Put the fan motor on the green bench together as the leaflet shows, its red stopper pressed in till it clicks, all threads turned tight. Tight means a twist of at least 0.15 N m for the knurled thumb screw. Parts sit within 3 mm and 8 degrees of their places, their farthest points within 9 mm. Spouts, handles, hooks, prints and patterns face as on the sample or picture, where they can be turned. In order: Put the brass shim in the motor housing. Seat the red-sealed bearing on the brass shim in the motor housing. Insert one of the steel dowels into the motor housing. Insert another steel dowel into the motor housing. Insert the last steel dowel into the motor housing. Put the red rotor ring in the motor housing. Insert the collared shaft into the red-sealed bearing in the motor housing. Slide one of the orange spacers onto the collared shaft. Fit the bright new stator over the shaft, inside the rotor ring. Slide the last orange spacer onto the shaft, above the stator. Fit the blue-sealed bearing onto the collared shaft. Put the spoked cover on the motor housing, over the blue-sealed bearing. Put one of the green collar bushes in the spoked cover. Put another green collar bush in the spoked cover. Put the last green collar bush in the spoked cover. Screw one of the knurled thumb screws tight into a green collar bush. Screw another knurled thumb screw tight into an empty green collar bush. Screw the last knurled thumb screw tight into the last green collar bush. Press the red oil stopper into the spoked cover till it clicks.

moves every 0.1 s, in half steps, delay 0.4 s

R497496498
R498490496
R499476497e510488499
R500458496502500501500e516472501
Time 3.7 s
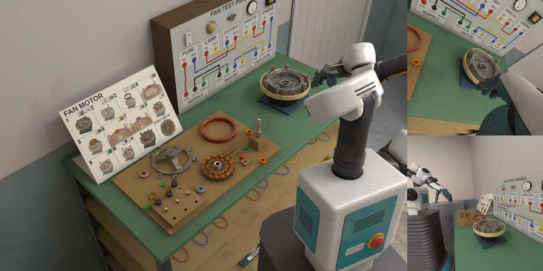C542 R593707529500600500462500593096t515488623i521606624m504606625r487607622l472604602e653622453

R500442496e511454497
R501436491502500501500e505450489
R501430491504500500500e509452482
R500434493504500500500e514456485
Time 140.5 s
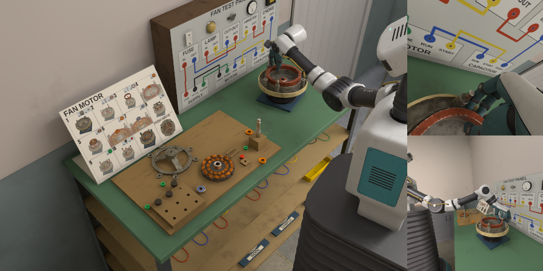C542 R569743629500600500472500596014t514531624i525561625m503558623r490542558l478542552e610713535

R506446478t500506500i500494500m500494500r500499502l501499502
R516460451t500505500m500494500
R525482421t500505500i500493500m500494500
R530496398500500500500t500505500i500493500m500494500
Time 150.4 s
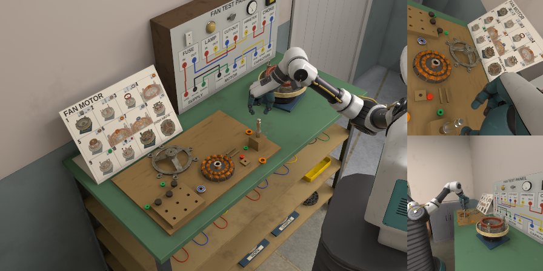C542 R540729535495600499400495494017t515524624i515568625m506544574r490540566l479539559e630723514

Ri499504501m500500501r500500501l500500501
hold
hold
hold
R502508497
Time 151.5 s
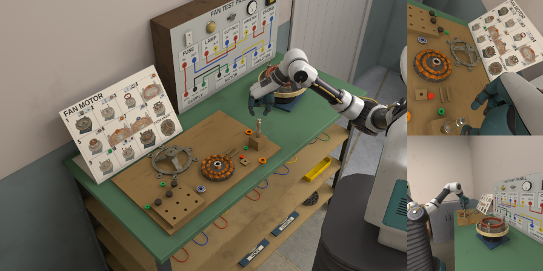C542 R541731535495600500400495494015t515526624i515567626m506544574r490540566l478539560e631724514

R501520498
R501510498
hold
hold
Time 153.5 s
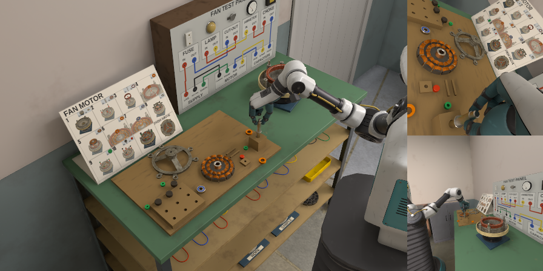C542 R541741535495600500400495495002t515534624i516558626m506544570r490540562l479539556e633728510

R499462497
R499448497m500500497r499501498l500501498
R500440496
R502436497
R503440514500506500500t502512497m500501499r500502499l500501499
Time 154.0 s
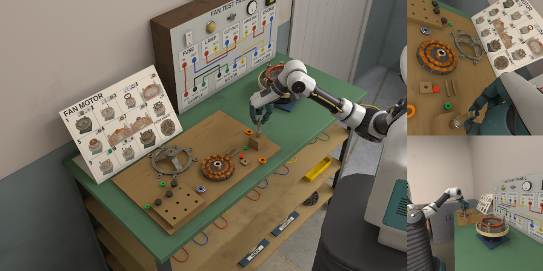C542 R541740535495600500400495495002t515534624i516558626m507544566r490541558l479539553e633728510

R507448546500516500500
R510456576500526500500
R512464594500534500500
R514468603500538500500
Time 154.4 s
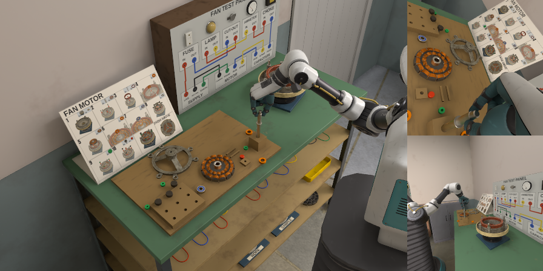C542 R541729535495600500400495495002t515534624i516558626m507544564r490541557l479540552e631724514

R515470601500538500500
R514468603501538498500
R514468600501536498500
R516468597501536498500
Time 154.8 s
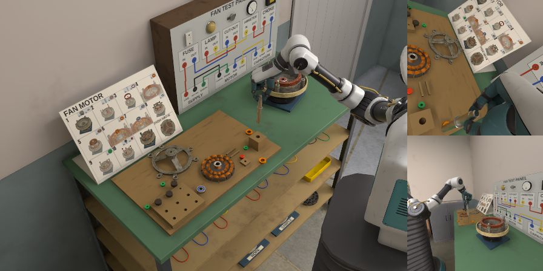C542 R543721549495600501401495511002t515534625i516558626m507545563r490543556l478541551e630717520

R522470594503538499500
R529468586503538499500
R538468575503538499500
R546468563503538499500
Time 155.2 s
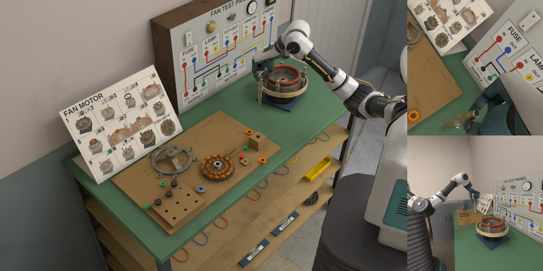C542 R545715570496600501407496537002t515534625i516558626m507545563r490543556l478541551e623712522

R551470555503538499500
R554468550503538499500
R558468547503538499500
R559468546502538501500
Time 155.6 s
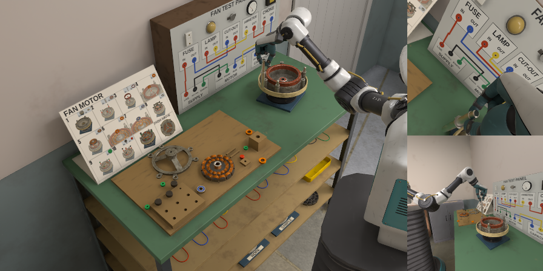C542 R551710589497600502420496560002t515534625i516558626m507545563r490543556l478541551e617706524

R559472546500538500500
R555484543501538498500
R549504539503538499500
R537532527503534499500
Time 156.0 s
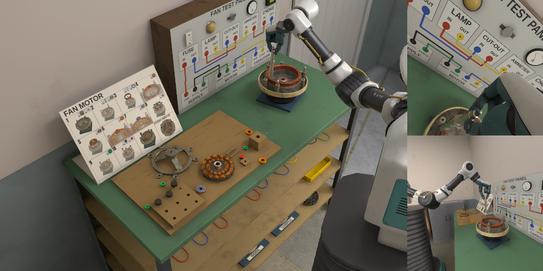C542 R560705599498600503436496577002t515534625i516558626m507545563r490543556l478541551e617702527

R525556517502528501500
R513562506502520501500
R506546499500512500500
R500524496
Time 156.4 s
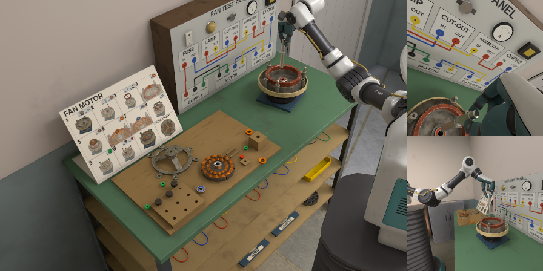C542 R572703610499600504462496592002t515534625i516558626m507545563r490543556l478541551e617699528

hold
hold
hold
hold
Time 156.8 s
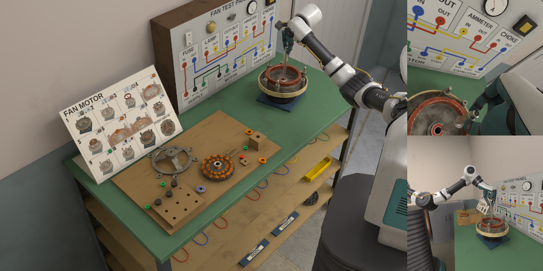C542 R576714613499600505477495597002t515534625i516558626m507545563r490543556l478541551e621704526

hold
hold
R502492497
hold
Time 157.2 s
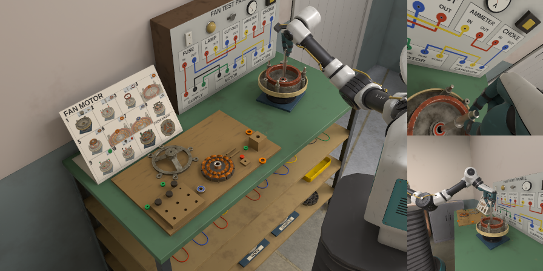C542 R575716613499600505477495597002t515534625i516558626m507545563r490543556l478541551e621704526

hold
hold
R500500496
R500506493
